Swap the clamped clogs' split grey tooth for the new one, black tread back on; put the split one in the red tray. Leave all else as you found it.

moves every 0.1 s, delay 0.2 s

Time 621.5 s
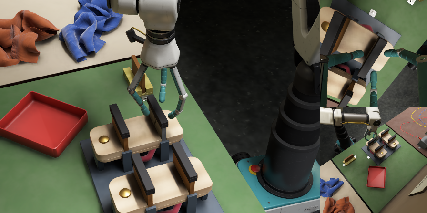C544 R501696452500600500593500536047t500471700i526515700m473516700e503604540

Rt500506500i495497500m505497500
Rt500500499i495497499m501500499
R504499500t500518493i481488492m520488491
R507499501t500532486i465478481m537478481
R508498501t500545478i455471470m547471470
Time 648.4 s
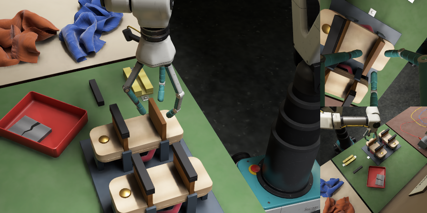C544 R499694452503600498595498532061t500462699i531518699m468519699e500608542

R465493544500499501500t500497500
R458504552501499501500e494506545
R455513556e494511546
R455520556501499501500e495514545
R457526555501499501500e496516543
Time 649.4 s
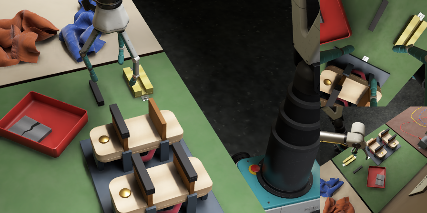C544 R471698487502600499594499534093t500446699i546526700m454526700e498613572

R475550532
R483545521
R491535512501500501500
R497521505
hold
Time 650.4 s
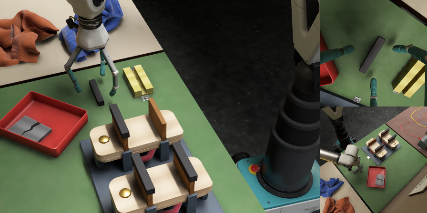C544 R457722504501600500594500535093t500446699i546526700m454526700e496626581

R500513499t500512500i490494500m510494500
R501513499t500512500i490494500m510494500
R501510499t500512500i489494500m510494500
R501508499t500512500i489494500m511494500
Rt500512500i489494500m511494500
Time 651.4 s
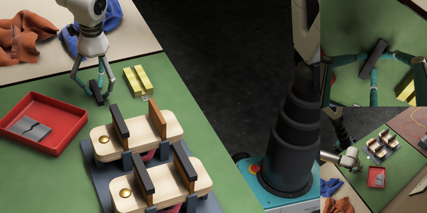C544 R457728504500600500594500535029t500480699i518510700m481511700e495629580

R501492500t500533485i460476477m539476478e501494500
R502482499t500543479i451470468m548471469e502490501
R505466494t500543478i463471474m537472474
R510453489t500543479i461470472m540471472
R518445480t500541480i461470472
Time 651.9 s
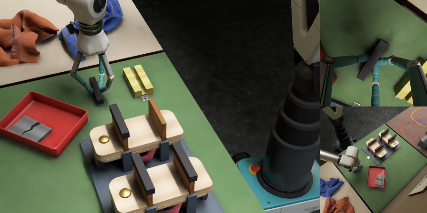C544 R457725504500600500594500535010t500484698i503509695m495509695e496628580

R525442471
R534446462
R538451456
R542458452e503475468
R545464449e503478464
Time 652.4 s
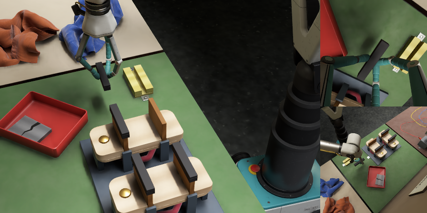C544 R465705494499600500594501535010t500485697i502509695m495509696e497618577

R547469447e504479460
R548474445
R549479444
R549484444
R548492446
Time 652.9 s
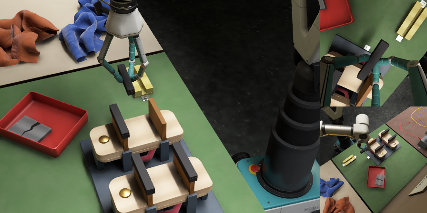C544 R482692474499600500594501535010t500485697i502509695m495509696e499608563

R544499451
R534506462
R523510474
R513509486
R506505494
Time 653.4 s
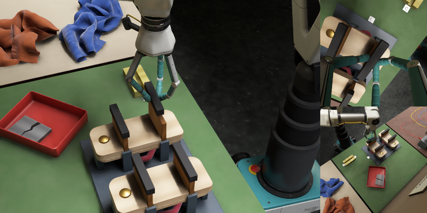C544 R499691455499600501594500535010t500485697i502509695m495509696e501605544

hold
hold
hold
R501499500499499500500
R500500500499498499500
R499500500499497499500
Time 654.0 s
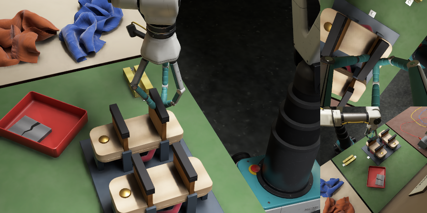C544 R501692453500600500594500535010t500485697i502509695m495509696e501606541

R498500499499497499500
R498500499499497499500
R499501499499497499500
R500503499
R501506499500499500500
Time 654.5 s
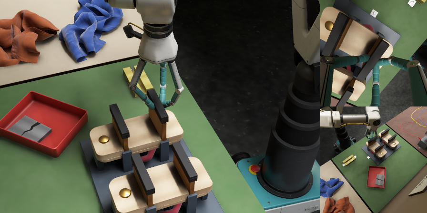C544 R500693453501600498592500539010t500485697i502509695m495509696e501608542

R501509499
R502511499
R501513500
R501514500
R501517500e498506499
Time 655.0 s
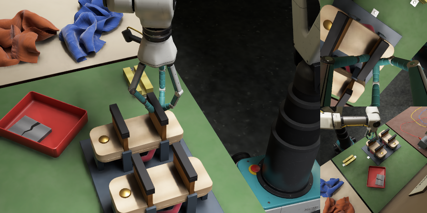C544 R500695452502600498592499540010t500485697i502509695m495509695e500609542

R501516500
R502513500t500540481
hold
R501509500
R501506500
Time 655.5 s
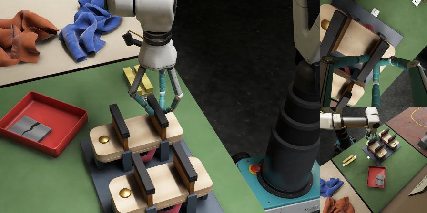C544 R500698452501600497592500540010t500486697i502510695m495509695e500610542

R501505500
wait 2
R502505500t500531487i470476481m531477481
R502504500t500511496i489491495m511492495
R502503500t500499500i500500501m500500501
R501502500t500499500i501501500m499501500
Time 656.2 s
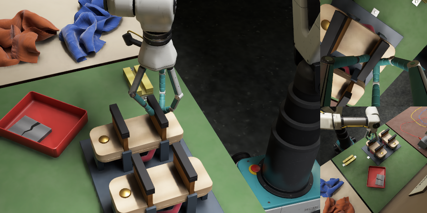C544 R500698452501600498592500540011t500485697i502510695m495510696e500610542

R501501500t500499500i501501500m499501500
R501497500t500499500i501500499m499501499
R502490500t500494501i507502501m493502501
R502482500t500484501i518505502m485505502
R503471502t500479502i525507503m479507503
R506462505t500479501i525508502m478508502
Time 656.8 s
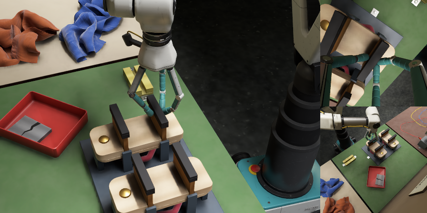C544 R500698453502600498592499540018t500481697i506512696m491512696e500610542

R512455512t500483501i520508501m481508501
R518453519t500491501i512505501
R518461520t500498500
R516471517t500501500m497501500
R510484510
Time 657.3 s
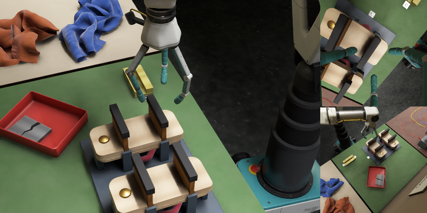C544 R502684456501600498592500540078t500452699i539523699m462523699e502603546

hold
hold
hold
hold
hold
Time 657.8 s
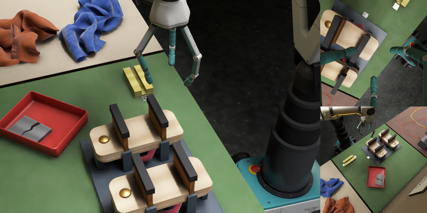C544 R506676460501600498592500540081t500453699i540523700m459524699e503599551

hold
hold
hold
hold
hold
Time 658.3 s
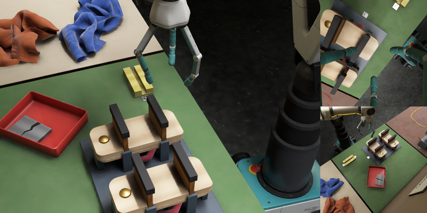C544 R506676460501600498592499540081t500453699i540523700m459524699e503599551

hold
hold
hold
hold
hold
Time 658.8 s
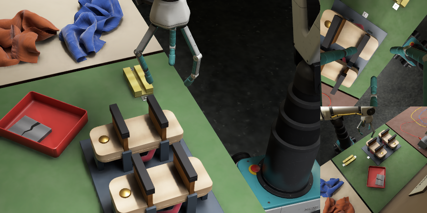C544 R506676460502600498592499540081t500453699i540523700m459524699e503599551

done
